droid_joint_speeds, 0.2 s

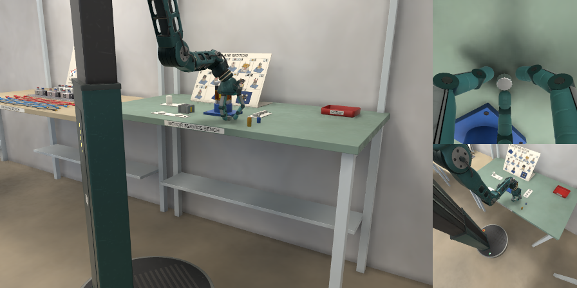R joints -33 10 81 -37 -76 -109, 437 157 870, 0 0 -100, -84 54 0, 35, tips 0 -26 152, 22 13 153, -22 13 152. Torso joints 826. Base. Camera -300 -1184 1166, 43 86 -26, 89 -45 0

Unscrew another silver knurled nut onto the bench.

[-0.01, 0.00, 0.41, 0.02, -0.40, -0.14, 0.76, 0.000, 0.000, 0.000, 0.000, 0.000, 0.000, 0.000, 0.000, 0.000, 0.000, 0.000, 0.000, 0.00]
